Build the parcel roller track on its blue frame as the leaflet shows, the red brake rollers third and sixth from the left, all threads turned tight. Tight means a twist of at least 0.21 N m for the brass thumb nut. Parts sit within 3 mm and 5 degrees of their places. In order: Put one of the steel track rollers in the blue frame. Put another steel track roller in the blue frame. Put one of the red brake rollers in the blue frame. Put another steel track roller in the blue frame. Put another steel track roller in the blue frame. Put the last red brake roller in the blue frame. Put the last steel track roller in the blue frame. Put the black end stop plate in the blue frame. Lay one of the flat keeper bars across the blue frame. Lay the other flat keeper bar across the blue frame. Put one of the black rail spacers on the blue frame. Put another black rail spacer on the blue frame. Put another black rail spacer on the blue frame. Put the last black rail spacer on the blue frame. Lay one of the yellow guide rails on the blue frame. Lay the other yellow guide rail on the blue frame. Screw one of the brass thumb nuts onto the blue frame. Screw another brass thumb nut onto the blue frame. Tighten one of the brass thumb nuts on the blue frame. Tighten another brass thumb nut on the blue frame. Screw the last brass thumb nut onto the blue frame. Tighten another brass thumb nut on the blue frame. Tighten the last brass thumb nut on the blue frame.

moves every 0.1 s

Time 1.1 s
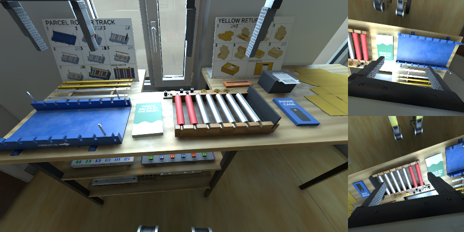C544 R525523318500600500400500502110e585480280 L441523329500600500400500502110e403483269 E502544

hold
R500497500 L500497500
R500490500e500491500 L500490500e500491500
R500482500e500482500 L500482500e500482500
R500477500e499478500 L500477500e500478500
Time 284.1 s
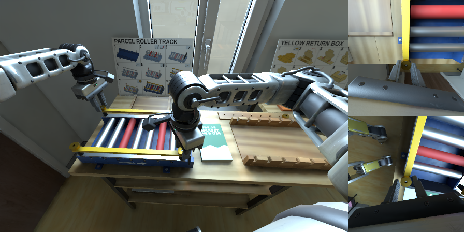C543 R508589304500600500451500587035e579542318 L425589355500600501465501406026e419526283 E483544

R500499500500449500500 L500500499499540500500
R500500499500449500500 L500500498500528500500
R500500499500449500500 L500500498500515500500
R500500500500449500500
R500500500500449500500e501493501
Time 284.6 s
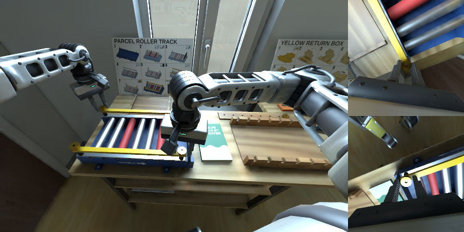C543 R508589304500600500400500508035e579541318 L425589355500600501435501424026e418527282 E483544

R500500500500449500500
R500499499500449500500
R500499499500449500500
R500500500500448500500
R500500500500449500500
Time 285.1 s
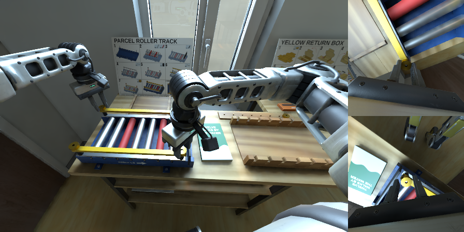C543 R508588303500600500438500422035e579538319 L425588355500600501435501424025e418527282 E483544

R500500500500449500500
R500500500500451500500
R500500500500461500500
R500499499501473500500
R500499499501486500500
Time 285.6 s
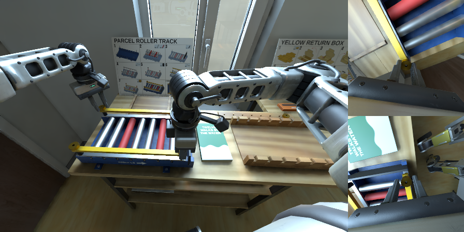C543 R508588303500600500504500400035e579538319 L425588355500600501435501424025e418527282 E483544

R499500500500495500500
hold
R500500499
R500500499500503500482 L500500498499502500500
R500500500500512500500 L500500498499514500500
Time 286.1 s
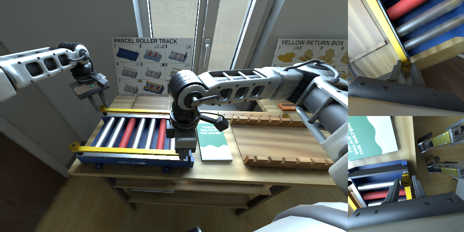C543 R508588303500600500502500400027e579538319 L425588355500600501432501427026e418527283 E483544

R500500500500524500500 L500500498499525501500
R500499500500537500500e501497500 L500500498499520501500
R500499500500547500500
R500499500500551500500
R500499500500551500500
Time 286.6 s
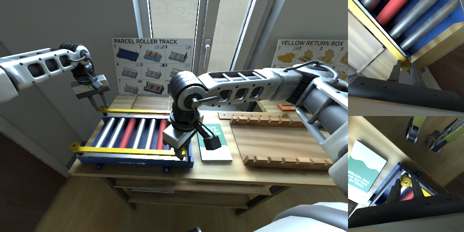C543 R508589303500600500430500428027e579539319 L425589355500600501418500443026e419527283 E483544

R500499500500551500500
R500499500500551500500
R500499500500551500500
R500499500500552500500
R500499500500552500500
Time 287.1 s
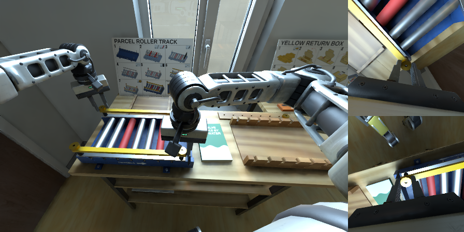C543 R508589303500600500402500518027e579540318 L425589355500600501418500443026e419527283 E483544

R500499500500551500500
R500499500500551500500
R500499500500551500500e499499500
R500499500500551500500
R500499500500552500500
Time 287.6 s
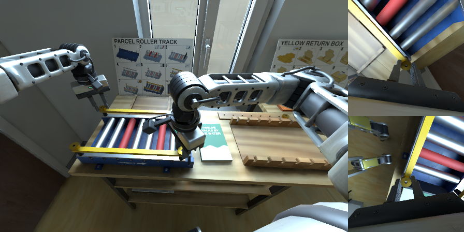C543 R508589303500600500459500591027e579542318 L425589355500600501418500443026e419527283 E483544

R500499500500552499500
R500499500500551499500
R500499500500551500500
R500499500500551500500
R500499500500551500500
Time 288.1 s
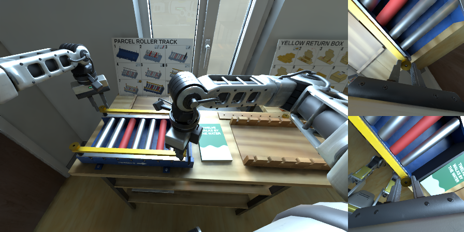C543 R508589303500600500552500585027e578544318 L425589355500600501417500444026e419527283 E483544

R500499500500551500500e501500500
R500499500501552500500
R500499500501552500500
R500499500500551500500
R500499500500551500500
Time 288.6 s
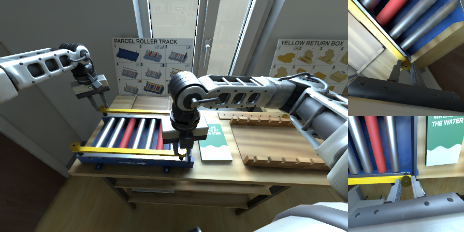C543 R508589303500600500600500504027e578545318 L425589355500600501417500444026e419527283 E483544

R500499500500551500500
R500499500500551500500
R500499500500551500500
R500499500500550500500
R500499500500540500500e499499500
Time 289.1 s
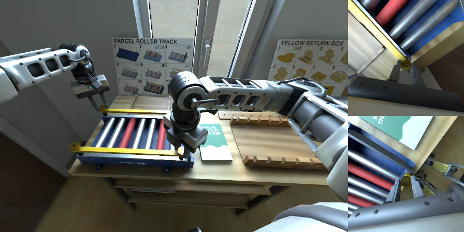C543 R508589303500600500562500422027e578548317 L425589355500600501417500444026e419527283 E483544

R500499500500527499500
R500499500500514500500
hold
hold
R500499500500488500510 L500500498499514500500
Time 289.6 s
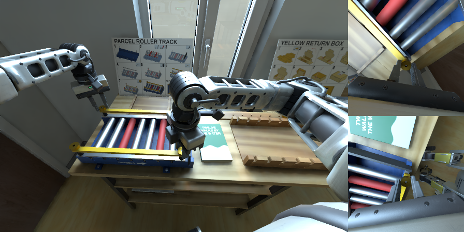C543 R508589303500600500549500413027e578547317 L425589355500600501416500446026e419527283 E483544

R500499500500474500508 L500500498499526500500
R500499500500461500500 L499500499500520500500
R500500500500452500500 L499500499500508500500
R500500500500448500500
R500500499500447500500
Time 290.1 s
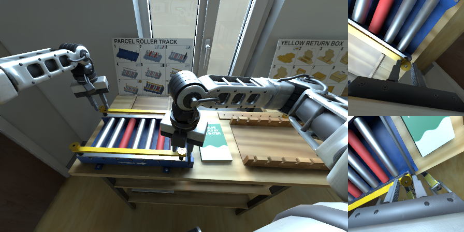C543 R508589304500600500597500477035e578546318 L425589354500600500406500466027e418527283 E483544

R500500499500447500500
R500500500500448500500
R500500500500448500500
R500500500500447500500
R500499499500447500500e500494501
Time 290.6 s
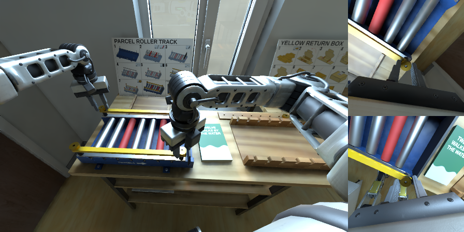C543 R508589304500600500572500570035e578545318 L425589354500600500406500467027e418527283 E483544

R500499500500447500500
R500500500500447500500
R500500500500448500500
R500500500500448501500
R500500500500447500500
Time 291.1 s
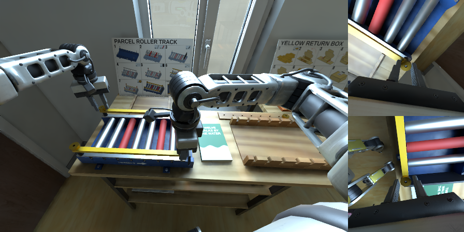C543 R508589304500600500480500598035e579543318 L425589354500600500406500467027e418528283 E483544

R500500500500447500500
R499500499500447500500
R500500500500447500500e502493501
R500500500500447500500
R500499500500448500500
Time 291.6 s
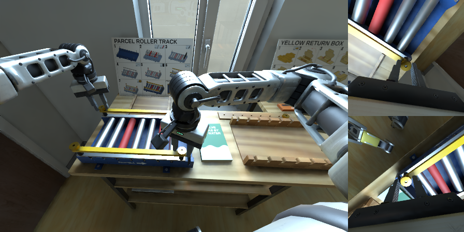C543 R508588304500600500406500535035e579540318 L425589354500600500406500467027e418527283 E483544

R500499499500450500500
R500500500500460500500
R500500500500472499500
R500500500500485499500
hold
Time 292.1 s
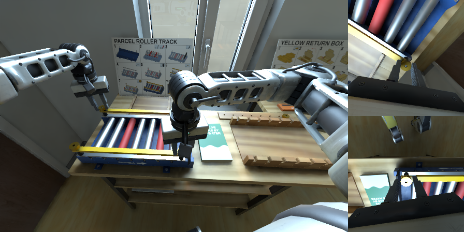C543 R508588304500600500402500481035e579539319 L425589354500600500406500467027e418527283 E483544

hold
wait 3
R500501500
hold
hold
hold
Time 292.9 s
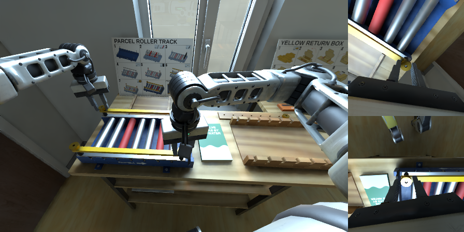C543 R508589304500600500402500481035e579540319 L425589354500600500406500467027e418527283 E483544

R499500499500512500482
R499500499500526500500
R500500500500539500500
R500500500500548500500
R500500500500552500500
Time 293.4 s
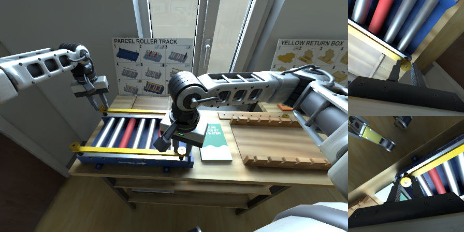C543 R508589303500600500410500545026e578541319 L425589354500600500406500467027e418527283 E483544

R500500500500553500500
R500500500500553500500
R500500500500553500500e501499500
R500500500500553500500
R500499500501553500500
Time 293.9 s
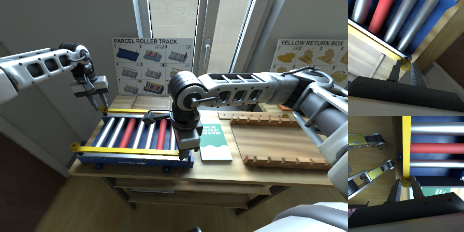C543 R508589303500600500490500599026e579542318 L425589354500600500406500467027e418527283 E483544

R500499500501553500500
R500499500500553500500
R500499500500553500500
R500499500500553500500
R500499500500553500500
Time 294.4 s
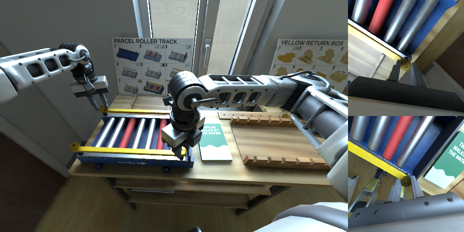C543 R508589303500600500578500562026e578544318 L425589354500600500406500467027e418527283 E483544

R500499500500553500500
R500499500500553500500
R500499500500552500500
R500499500500542500500
R500500500500529499500
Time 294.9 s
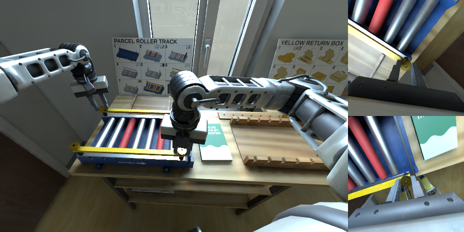C543 R508589304500600500598500480027e578546318 L425589354500600500406500467027e418527283 E483544

R500500500500515499500
R500500499500505500500e500498500
Re500497500
hold
R500500499500502500500
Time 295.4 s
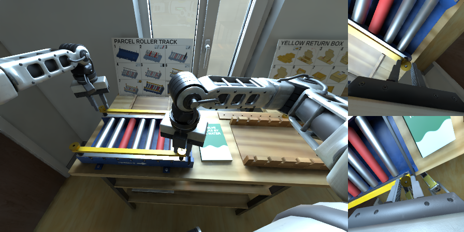C543 R508589304500600500596500471026e578546318 L425589354500600500406500467027e418528283 E483544

R500500499500514500500
R500500500500525500500
R500500500500518500500
R500500500500508500500
hold
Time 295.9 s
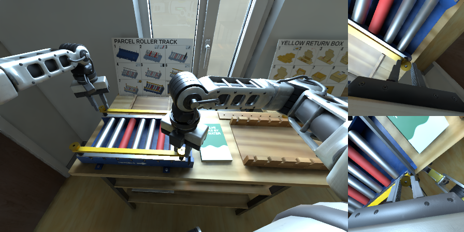C543 R508589303500600500586500448025e578547318 L425589354500600500406500467027e418528283 E483544

hold
R500500500500501500510 L499500500500487500510
R500500500500501500511 L499500500500473500500
R500499500 L500500500500460500500
R501496501 L500500500500451500500
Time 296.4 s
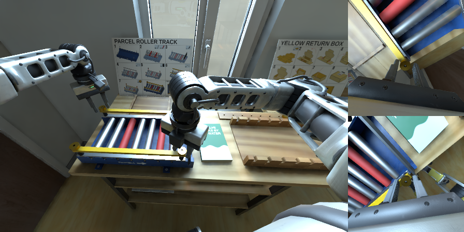C543 R508588303500600500585500447036e578547318 L425589354500600500431500428037e418527283 E483544

R502490501500499500500e502487502 L500499500500447500500
R504485503500498500500e504479502 L500499500500446500500
R512485510500494500500e514481498 L500500500500446500500
R522489518500489500500 L501500500500446500500e501496499
R532495525500483500500 L501500500500446500500
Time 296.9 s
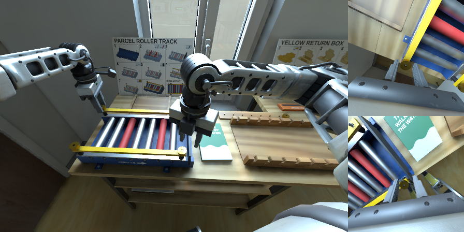C543 R516582309500600500591500459036e585539316 L425588354500600500525500403037e419526283 E483544

R540499529500479500500 L500500500500446500500
R545502528500478500500 L500501500500446500500
R548501525500477500500 L500500500500446500500
R550500522500477500500 L500499500500446500500
R550500520500477499500 L500499500500446500500
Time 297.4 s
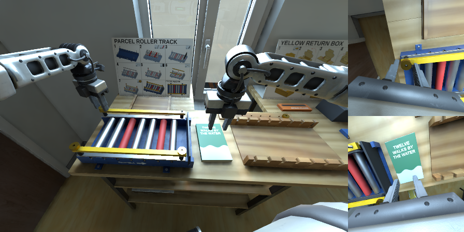C543 R541582324499600500600501500036e607536302 L425589354500600500596500472037e419526283 E483544

R550500520500476499500 L500500500501446500500
R550500519500476500503 L500500500501446500500
R550500519501476500500 L499500500500446500500e503494501
R550500520501476500500 L500500500499445500500
R550500520500477499500 L500500500500445500500
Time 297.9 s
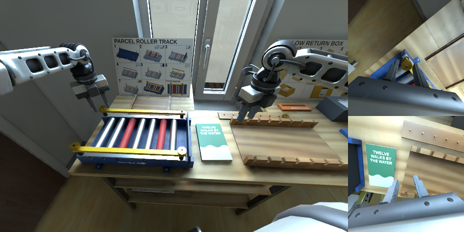C543 R569582335500600500590500543039e620533286 L425589354500600500573500568037e420523283 E483544

R550500520500477499500 L500500500500446500500
R550500520500476500500 L500500500500446500500
R550500520500476500500 L501500500500446500500
R550500519501477500500 L500500500500446500500
R550500519501477500500 L500500500500448500500
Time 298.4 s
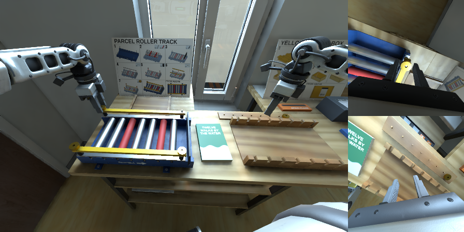C543 R596582346499600500563500577039e623531279 L425589354500600500480500598037e420522283 E483544

R550500520500476499500 L500500500500459500500
R550500520500476499500 L500500500500472500500
R550500520500476499500 L499500500500485500500
R549500520501477499503
R547501520501478500500e490501521 L500500500
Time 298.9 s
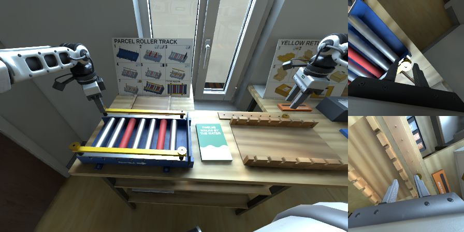C543 R624582357499600500525500597042e621533284 L425589354500600500446500584037e421522283 E483544

R543503519500479500500
R532507514500484499500
R520514509501490499500
R512518506
R505521503500499499500
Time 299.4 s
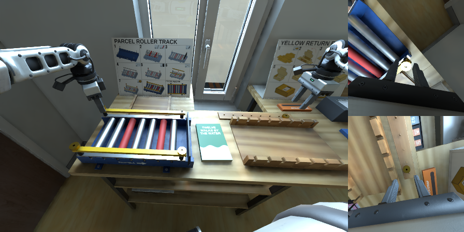C543 R637589363499600500504500600042e614534294 L425589354500600500446500584037e421522283 E483544

R502521502
R502518502
R501512501
R500506501
R501502500
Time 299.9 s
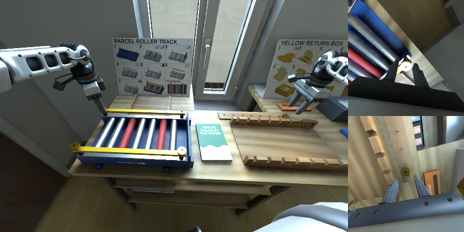C543 R638596364500600500504500600042e612537296 L425589354500600500446500584037e421522283 E483544

R501501500
hold
hold
hold
R498503500500500500497
R497506500500500500495
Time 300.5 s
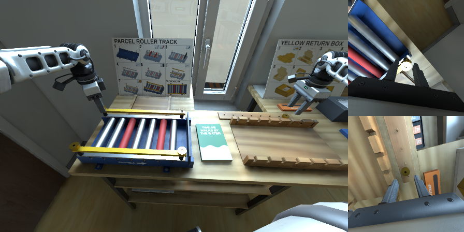C543 R638597364500600500504500600040e612537296 L425589354500600500446500584037e421522283 E483544

R497510501
R496513501
R495516500
R496516500
R498514500
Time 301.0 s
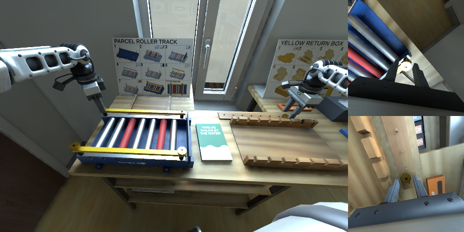C543 R636604364500600500504500600037e612540296 L425589354500600500447500584037e421522283 E483544

R499511501
R500506500
R500503500
hold
R500501500
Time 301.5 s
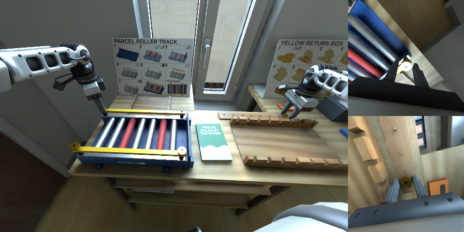C543 R635607364500600500504500600037e611541297 L425589354500600500446500584037e421522283 E483544

R501501500500500500463
hold
hold
hold
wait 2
R499495500 L500496500
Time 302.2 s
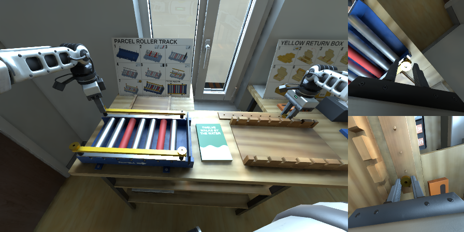C543 R636608364500600500504500600027e611541297 L425589354500600500446500584037e421522283 E483544

R499488500 L500490499
R499476500 L500481497
R497465500 L500474493
R495456499500499500500 L500474483
R492454499500498500500 L499479471500501500503
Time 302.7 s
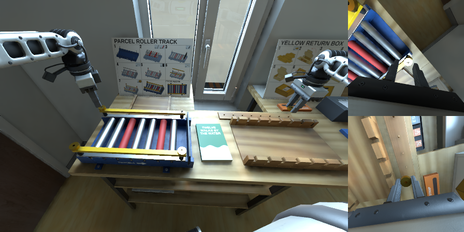C543 R634593364500600500504500600027e614536294 L425578351499600500447499585037e416514279 E483544

R484461498500493500500 L499488459500502500500
R474472498500487500500 L500495452499503500500
R463484497500480500500 L501499449499503499500
R454494496499474500500 L500500448500503499500e471484464
R449499495499472500500 L500502449500503500500
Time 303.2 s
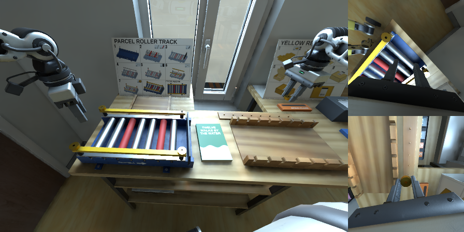C543 R618579362501600500474500597027e617533290 L425575325500600501451499587040e397502261 E483544

R448500496500471501500 L500503454499503500500
R448500496500471501500 L500506464
R448501496499471501500 L500509475499501500500
R448501496499471501500 L500508487
R449500496500471500500 L499505496
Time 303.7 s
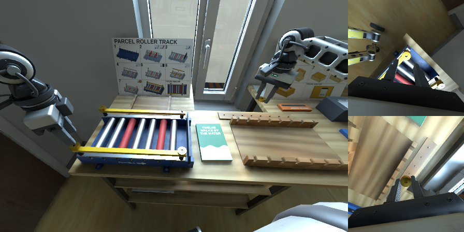C543 R589580359500600500427500568027e615534293 L426578308500600501454499589040e390501249 E483544

R449500496500471500500e489499515 L500503499
R449500496500471501500 L500502499
R448499496500472501500
R448500496500472500500
R449500496500471500500
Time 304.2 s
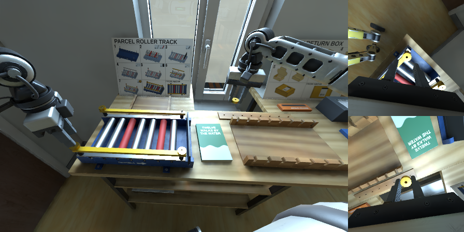C543 R561580357500600500402500519027e607535302 L426579308500600500454500589040e390501249 E483544

R449500496500471500500
R449500496500471500500
R449500496500471500500
R449500496500471501500
R449500496500472501500
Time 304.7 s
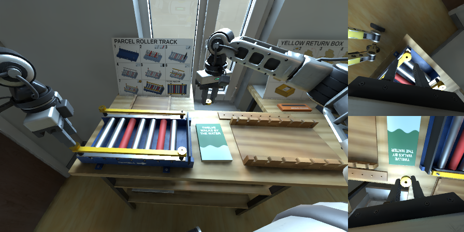C543 R533580354500600500407500464027e591537313 L426579308500600500454500589040e390501249 E483544

R451501496500473500500
R455502496500476500500
R465505497500482500500
R476508498500489500500
R488507499500495501500
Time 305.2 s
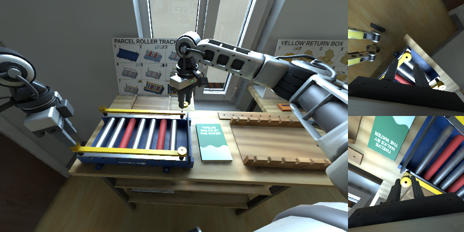C543 R511582352501600500428500431027e575538320 L426579308500600500454500589040e390501249 E483544

R495505500
hold
hold
R500501500
hold
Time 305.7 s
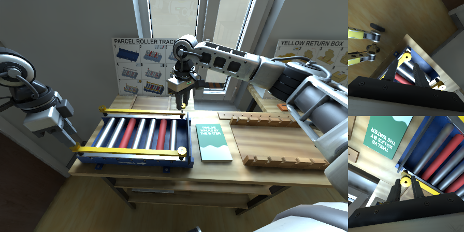C543 R510583352500600500428500430027e574538320 L426579308500600500454500589040e390501249 E483544

hold
hold
R500500499500498500500 L499502499500498500500
R500501499500495500500 L498504499500496500500
R500504500500493500500 L497507498500492500500
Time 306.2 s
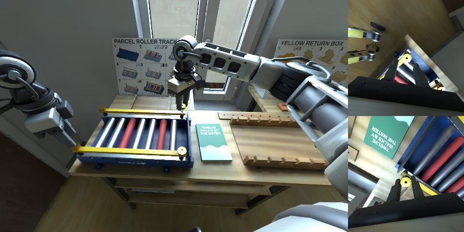C543 R510584352500600500432500427027e574539320 L425580307500600500450500586040e390502249 E483544

R500506500500491500500 L496511498500489500497
R500507500500491500500 L495513498500488500500
R500507500500492500500 L496514498500489500500
R500507500 L497513498500493500500
R500506500 L499511499500497500500
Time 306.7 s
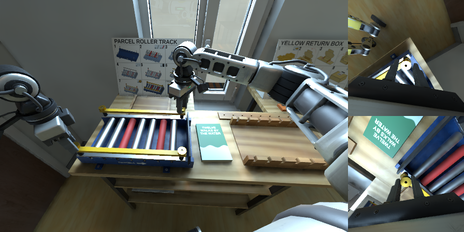C543 R510588352500600500442500419027e574540320 L423587306500600500435500576037e389504249 E483544

R500504500 L500507500
R500503500 L500504500
Le497507499
hold
hold
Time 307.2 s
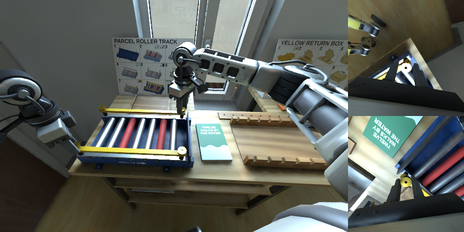C543 R510588352500600500442500419027e574540320 L423589306500600500435500576037e388506250 E483544

R500503500500499500500 L500500501
hold
hold
R500503500500512500500 L500500500500512500480
R500503500500526500500 L500500500500525500500
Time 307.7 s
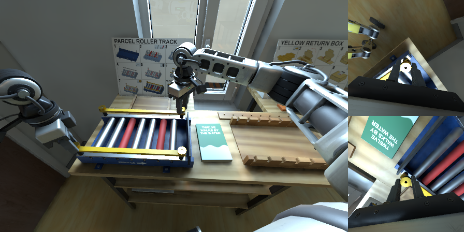C543 R510588352500600500432500426027e574540320 L423588306500600500445500583027e388506250 E483544

R500503500500538500500 L500500500500537500500
R500503500500547500500 L501500500500546500500
R500503499500551500500 L501500499500551500500
R500502499500552500500 L501500499500552500500
R499502499500552500500 L501500498499551500500
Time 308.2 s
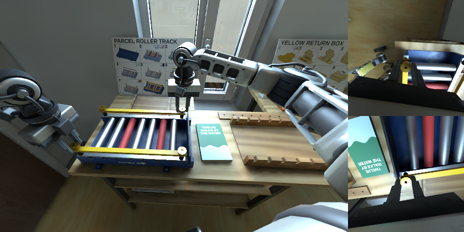C543 R510588352500600500400500507027e574542320 L423588307500600501530500595027e386510249 E483544

R499502499500552500500 L501500498499551500500e499502500
R499502499500552500500 L501500497499551500500
R499502499500552500500 L500500497499551500500
R499502499500552500500 L500500496499552500500
R499502499500552500500 L500500496499552500500e499502499
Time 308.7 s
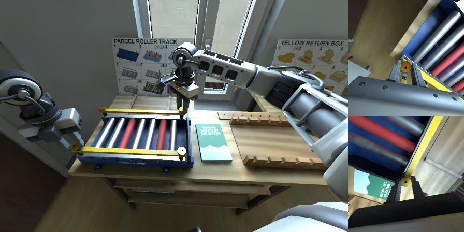C543 R510588351500600500449500586027e574543319 L423589307500600501596500528027e385513249 E483544

R499502500500552500500 L499500496499551500500
R499502500500552500500 L499500496499551501500
R499502500500552500500 L498500496499551501500
R499502500500552500500 L498500496498551501500
R499502500500552500500 L497500496498551501500e500500500
